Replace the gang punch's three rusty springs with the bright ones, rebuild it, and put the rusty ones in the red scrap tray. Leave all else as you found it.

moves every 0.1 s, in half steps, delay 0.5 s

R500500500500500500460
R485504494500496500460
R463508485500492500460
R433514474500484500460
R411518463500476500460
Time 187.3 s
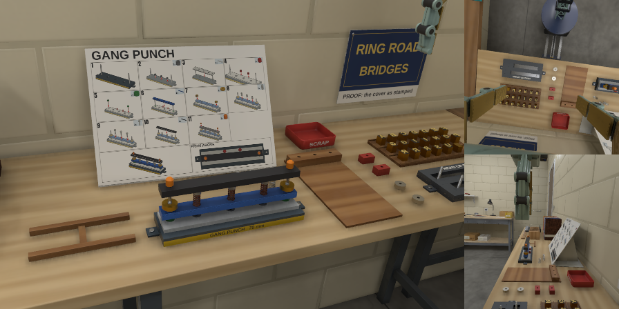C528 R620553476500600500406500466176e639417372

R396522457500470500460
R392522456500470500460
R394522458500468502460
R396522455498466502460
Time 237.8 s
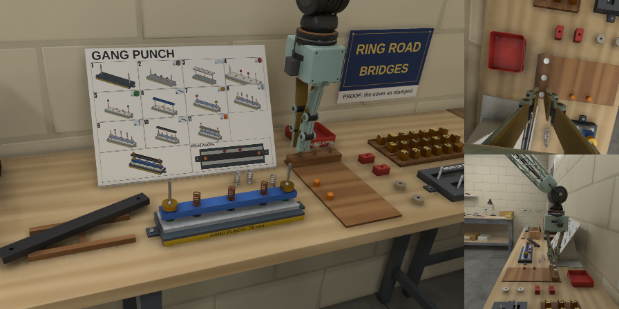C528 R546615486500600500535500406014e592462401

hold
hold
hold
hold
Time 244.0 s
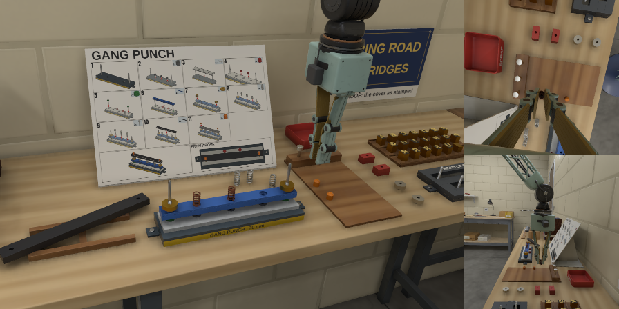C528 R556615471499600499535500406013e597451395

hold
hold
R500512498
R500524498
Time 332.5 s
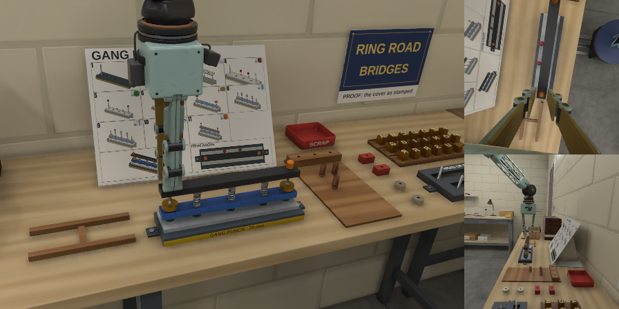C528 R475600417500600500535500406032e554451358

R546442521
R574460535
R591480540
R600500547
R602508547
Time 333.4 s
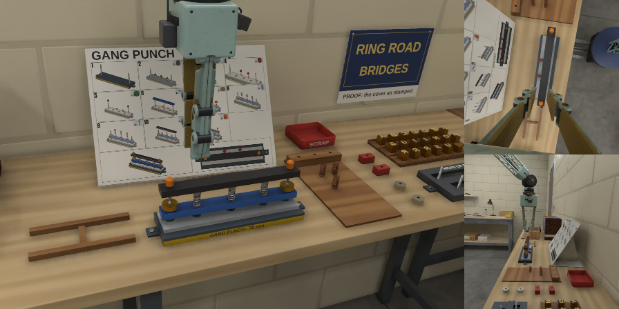C528 R489586424499600500535500406032e566440358

R602516545
R600516545
R600518547
R598520545
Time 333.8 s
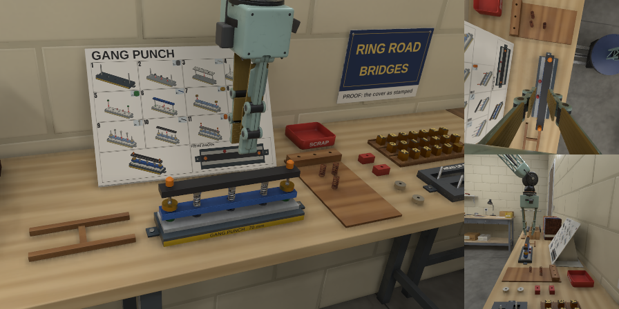C528 R510589434499600500535500406032e577436364

R598528543
R594536542
R583550540
R570560532
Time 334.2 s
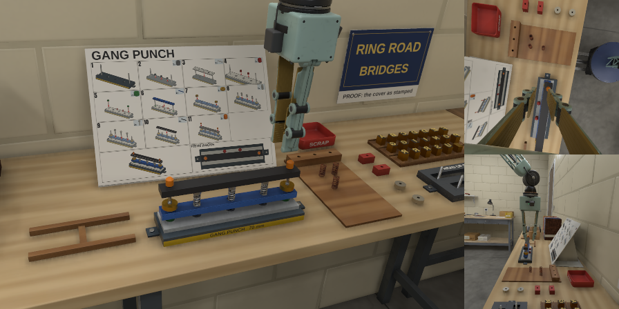C528 R531592444499600499535500406032e588434371

R548564523
R528560512
R511546506
R504528501
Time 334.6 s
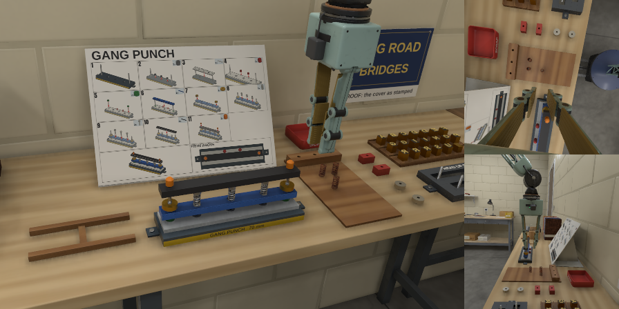C528 R552598454499600499535500406032e598435379

R500512500
hold
hold
hold
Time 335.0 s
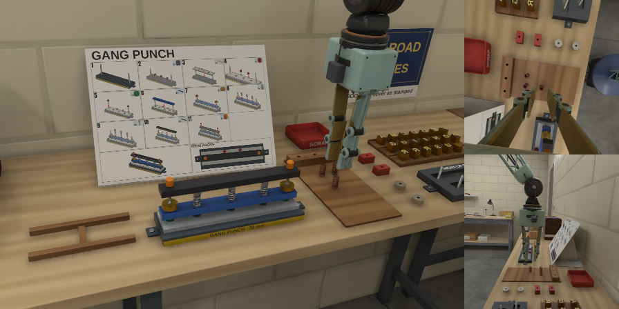C528 R563610459499600499535499406032e601441387

hold
R500522500
R500542502
R500548502
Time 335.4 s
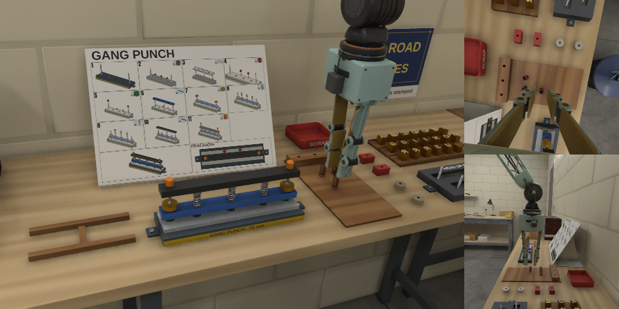C528 R564614459500600500535500406032e601443389

R502534500
R502518500
hold
hold
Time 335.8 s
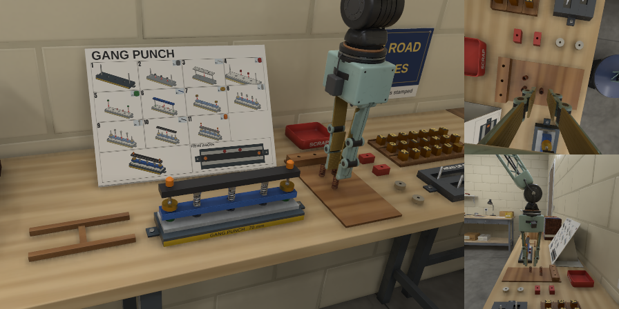C528 R564617459500600500535500406032e600443389

R498500500500500500468
hold
R500500500
hold
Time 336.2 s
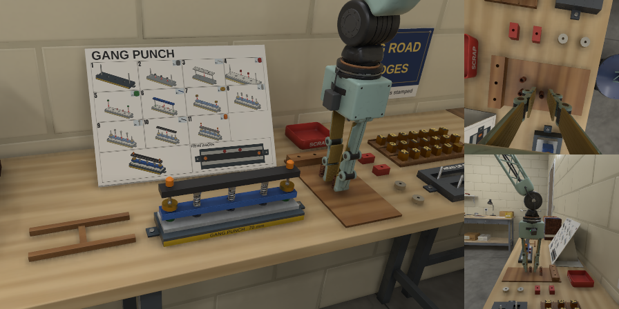C528 R564623460500600500535500406032e599448393

hold
hold
hold
hold
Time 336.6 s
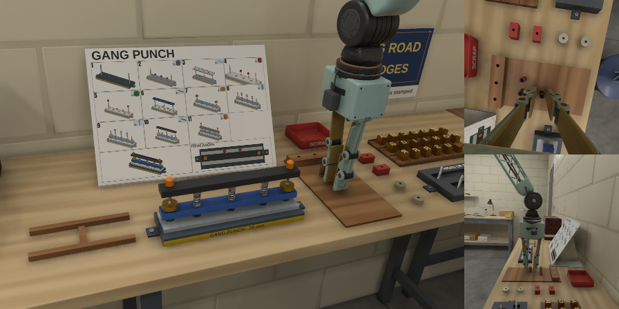C528 R564623460500600500535500406021e598448393

R500486500
R498468502
R498448512
R495440531
R492444564
R486456593
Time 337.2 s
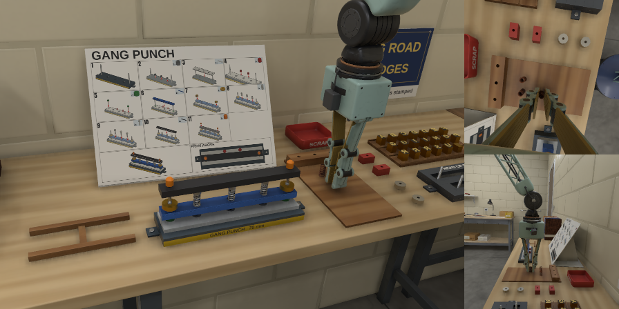C528 R564623460500600500535500406013e599448393

R483474612
R484488616
R484498616504498501500
R484504616
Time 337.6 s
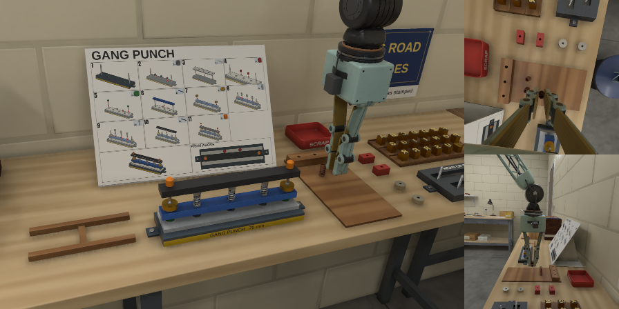C528 R563614463500600500535500406013e601444390

R483508614
R484514608
R488520591
R489524573
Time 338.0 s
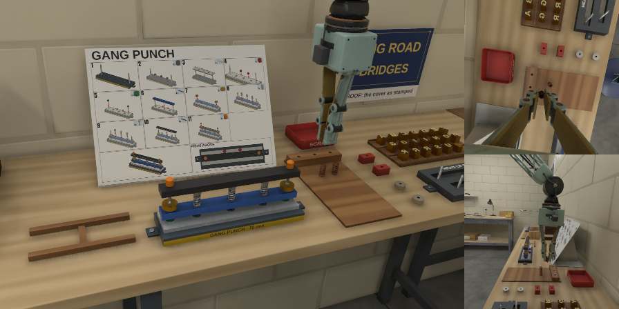C528 R560606484501600497535497406013e601454399

R493524546
R496524525
R499516508
hold
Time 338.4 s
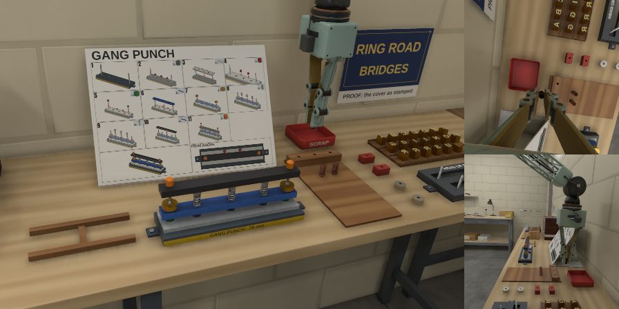C528 R556607507501600497536497407013e599473411

hold
hold
hold
hold
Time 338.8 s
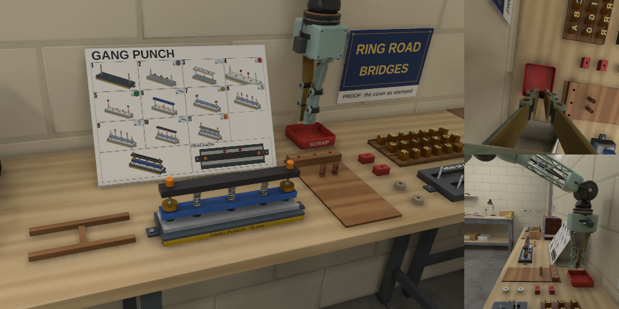C528 R554612518500600499535499407013e598485417

R498516500
R496534503
R496548503
R500546500
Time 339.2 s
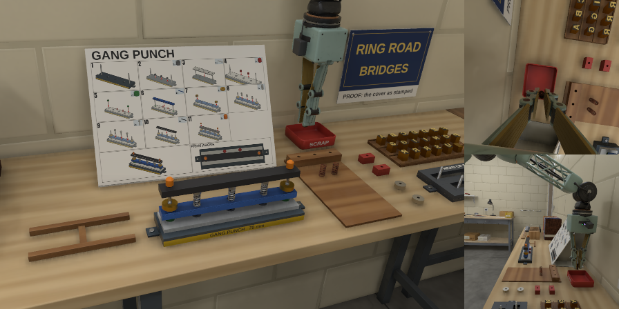C528 R554612518500600500536500407013e598484417

R500536500
R500524500502500502514
R500510500
hold
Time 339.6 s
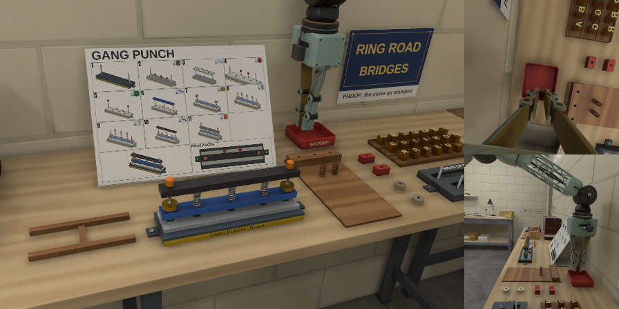C528 R554617518500600499536499407013e597487418

hold
hold
hold
R500462500
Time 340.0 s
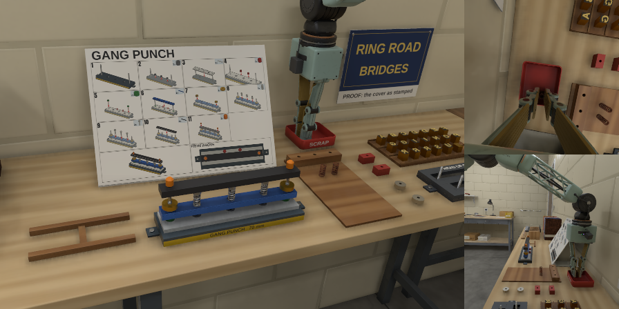C528 R554624518500600500536500407020e597491420

R501426494500500500504
R511420466
R518454434
R525478413498500498500
R526486405
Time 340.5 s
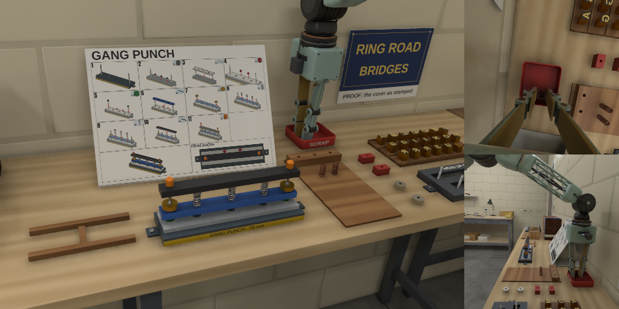C528 R554624518500600500536500407028e597490419

R527494403
R529498402496502499500
R527502411
R524508419
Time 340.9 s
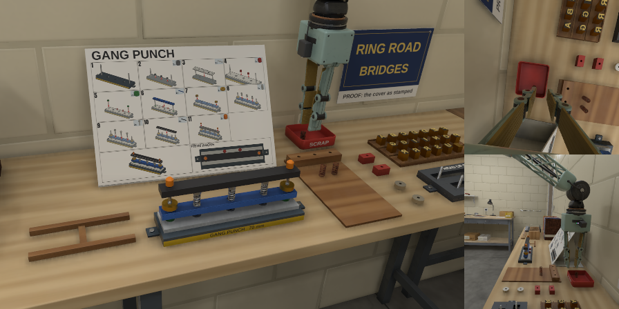C528 R557611509499600501536501407031e599476413

R520514434
R516518449
R510520470
R504520485
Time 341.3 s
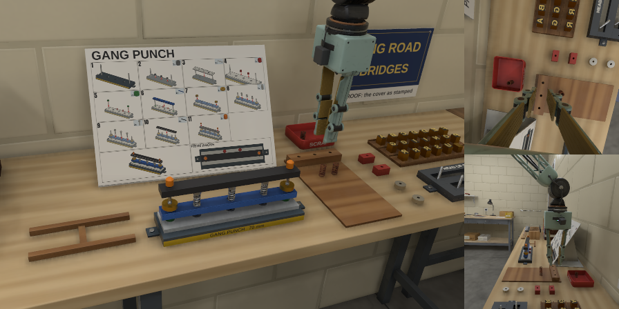C528 R563609489499600502535502406031e602457402

hold
hold
R500500500
hold
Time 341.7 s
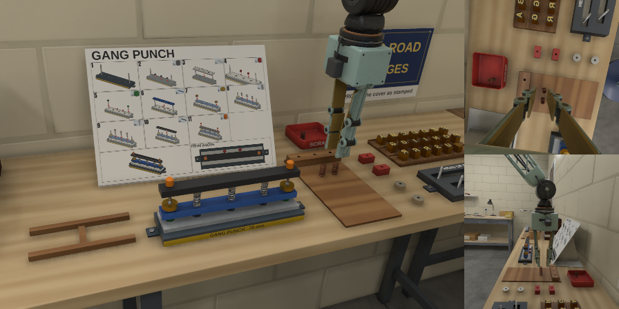C528 R567612476499600501535501406031e604449396

hold
hold
R500522502
R500542502
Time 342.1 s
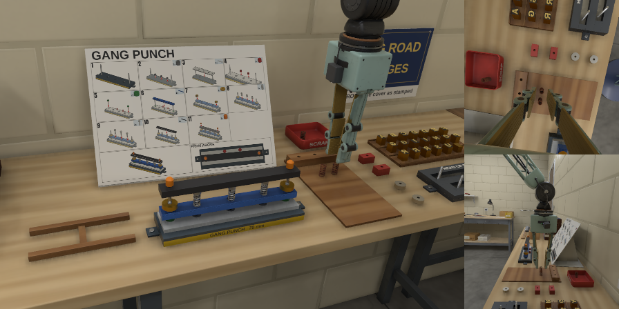C528 R567614475500600500535500406031e603449397

R500548502
R500534500
R500518500
hold
hold
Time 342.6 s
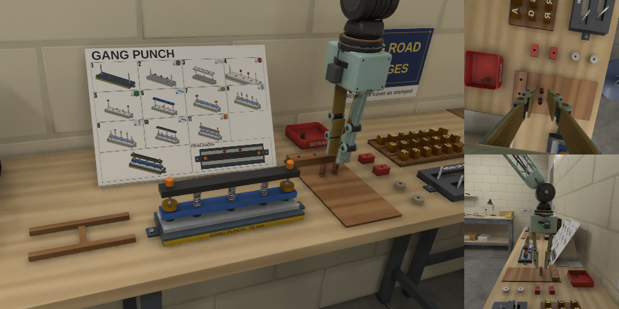C528 R567615475500600500535500406031e603451397

R500498498502500500468
hold
hold
R500500502
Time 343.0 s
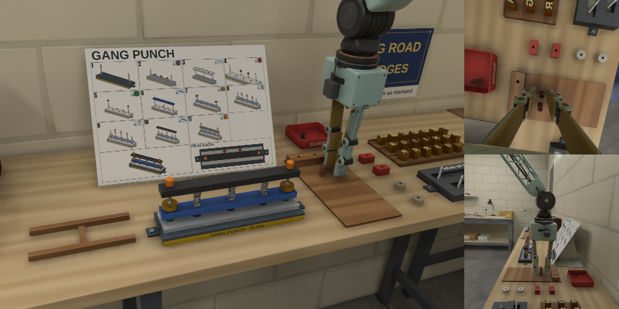C528 R567624476500600499535499406031e602455401

hold
hold
hold
hold
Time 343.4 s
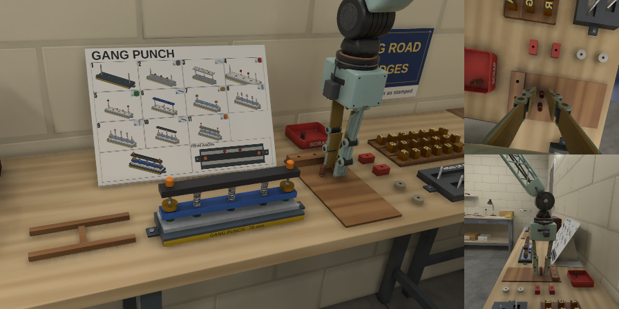C528 R567623475500600500535500406026e602455400

R500486500
R501470504
R497458521
R493462546
R489468575
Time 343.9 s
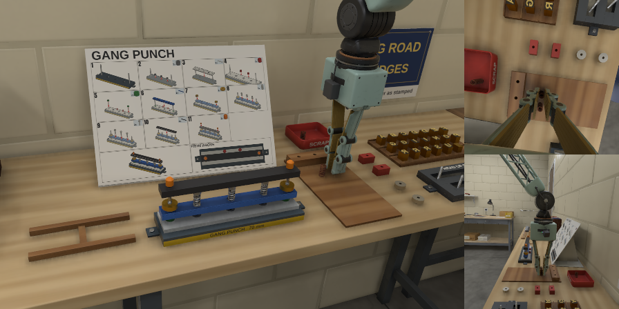C528 R567623476500600500535500406013e602455400

R488472595
R488478607
R486484607
R486490603
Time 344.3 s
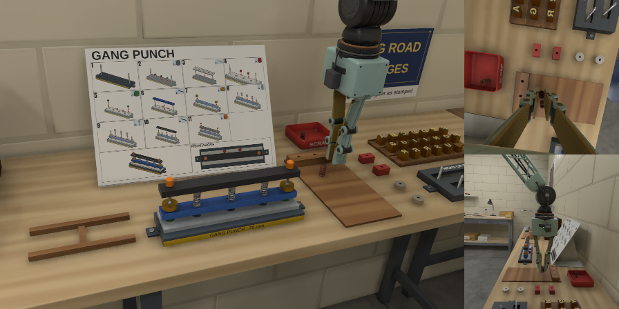C528 R566617478500600501535501406013e603452399

R487494597
R491502582
R492510564
R494516541
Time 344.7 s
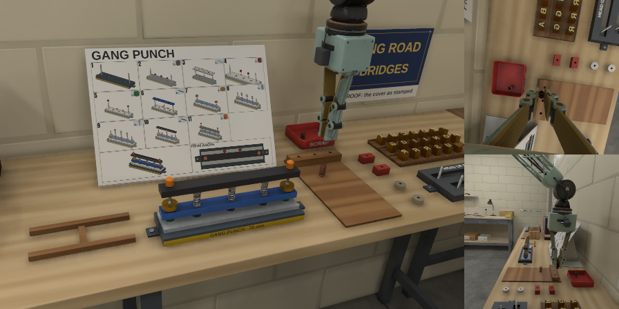C528 R564611498501600498535498406013e603462406

R497516523
R499512508
hold
hold
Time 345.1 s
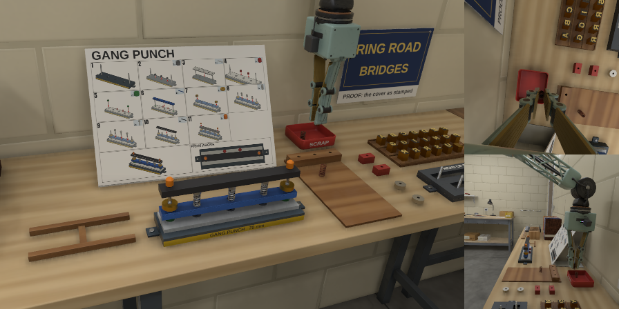C528 R561610516501600498535498406013e602478416

hold
R500516502
R500534502
R500548502
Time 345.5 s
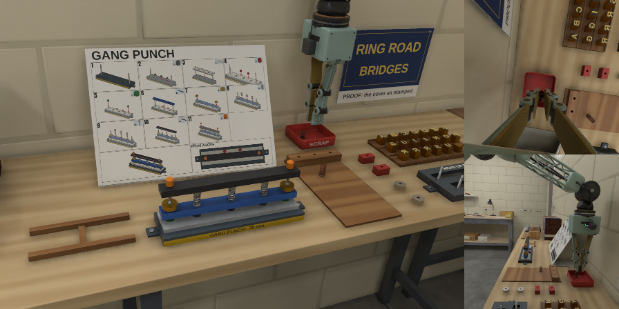C528 R560613520500600500535500406013e601485419

R500544500
R500534500
R500526500500498500514
hold
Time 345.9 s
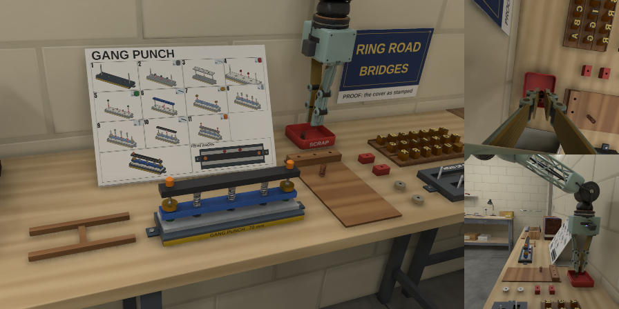C528 R560614520500600500535500406013e601485419

hold
hold
hold
hold
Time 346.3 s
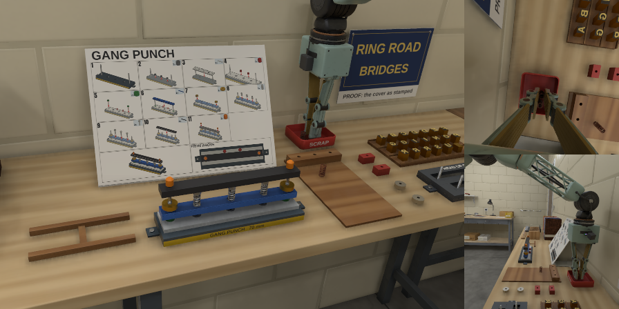C528 R561623521500600500535500406013e601490421

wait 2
R500462500
R499428494500500500504
R498422462
R495452428500502500500
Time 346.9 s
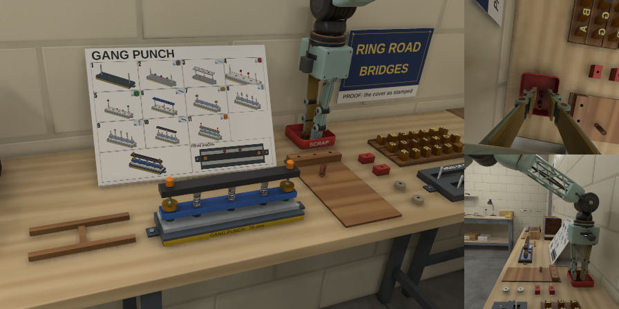C528 R560624521500600500536500407027e600490421

R495476404
R496484395
R496496393
R494498394
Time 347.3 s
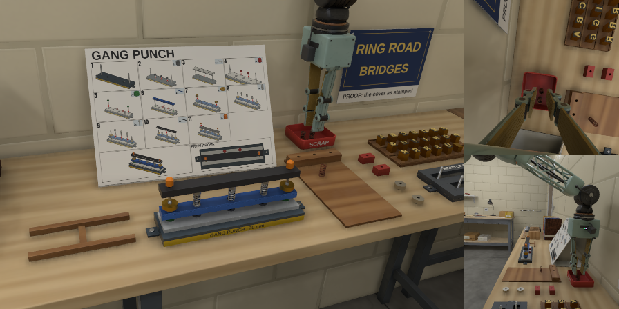C528 R560614520500600500536500407031e601486419

R495502400
R496508408
R496514424
R497518442
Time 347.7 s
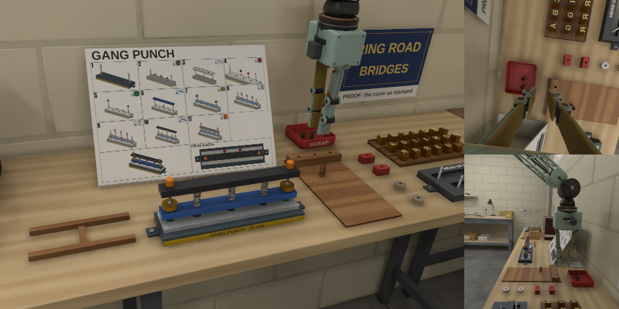C528 R560609500500600502535502406032e601465408

R499520466
R499520482
R499514494
hold
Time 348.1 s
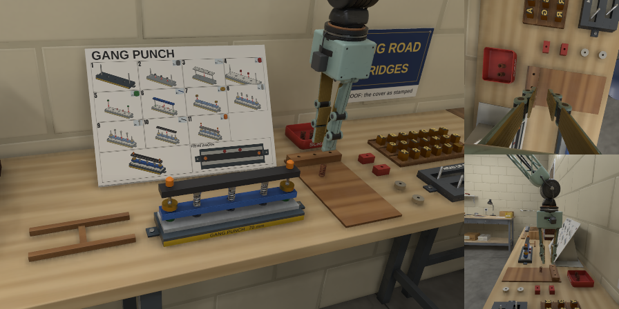C528 R559610479500600502535502406031e600451397

hold
hold
R500522500
R500542500
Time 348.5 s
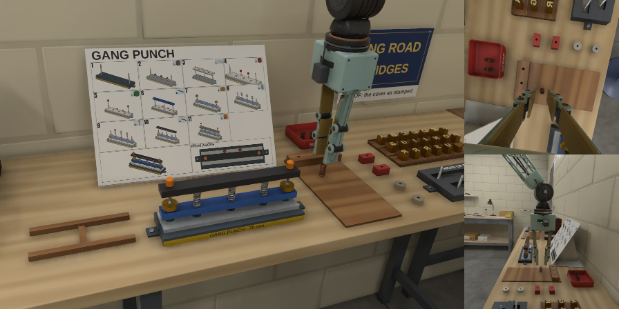C528 R559614472500600501535501406031e599449394

R500548502
R502534500
R500518500
hold
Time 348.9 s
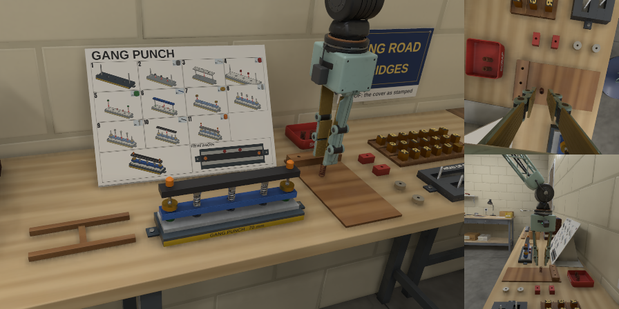C528 R559615472500600500535500406031e598450395

hold
R502498500500500500468
hold
R500500500
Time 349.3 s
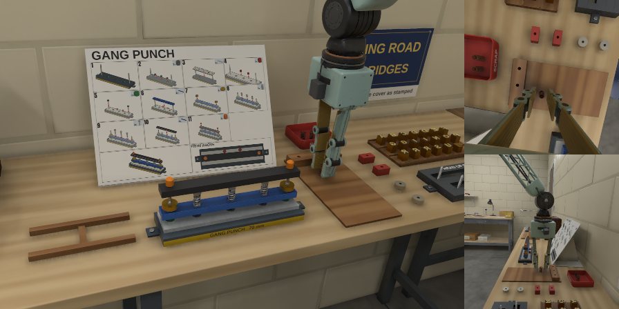C528 R559623472500600500535500406031e597455398

hold
hold
hold
hold
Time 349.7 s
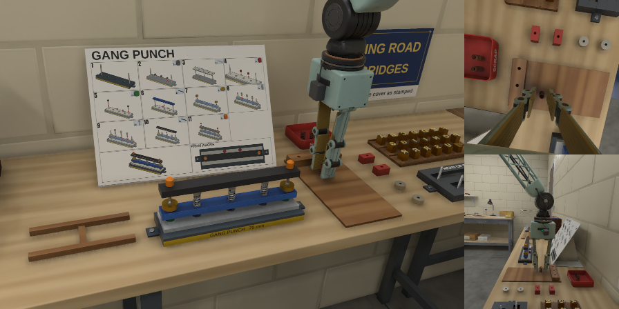C528 R559623473500600500535500406032e597455398

hold
R500484500
R500470502
R503460518
